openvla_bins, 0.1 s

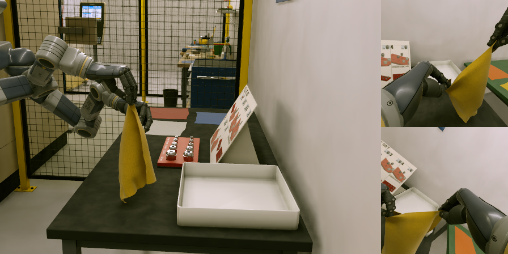R -164 -75 1092, 46 84 27, 88 -46 -8, 0, tips 16 43 124, 22 52 126, 5 46 125, -12 47 122, -28 49 110. L -160 8 1246, 18 84 -51, -97 25 7, 0, tips 14 -49 121, 23 -44 123, 6 -54 127, -10 -43 56, -22 -42 51. Base. Camera 554, 2 -96 -27

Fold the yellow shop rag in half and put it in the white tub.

128 127 128 126 128 130 0 128 128 128 128 128 128 128 128 128 128 128 128 128 128 128 128 134 124 119 125 135 0 128 128 128 128 128 128 128 128 128 128 128 128 128 128 128 128 128 128
